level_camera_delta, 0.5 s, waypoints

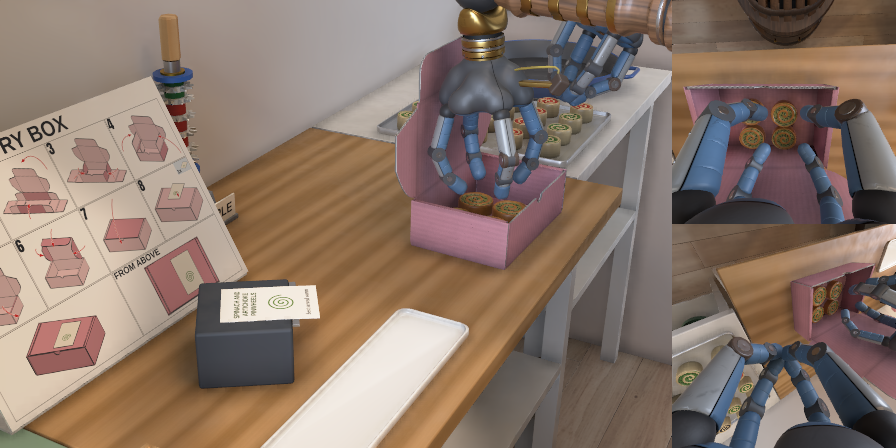R 377 490 1509, -48 84 -26, -87 -49 5, 7, tips 0 -15 176, 8 -2 176, 0 11 176, -8 -2 176. L 221 547 1289, 10 99 -6, 22 -8 -97, 69, tips 0 45 179, 45 0 179, 0 -44 179, -45 0 179. Base. Camera 647, 0 43 90, 100 1 0

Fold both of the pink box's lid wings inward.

R500500500500500500502t500499500i500500501m499501500r499499500 L499499499500500500501t500500500i500500500m500500500r500500500 B500499500
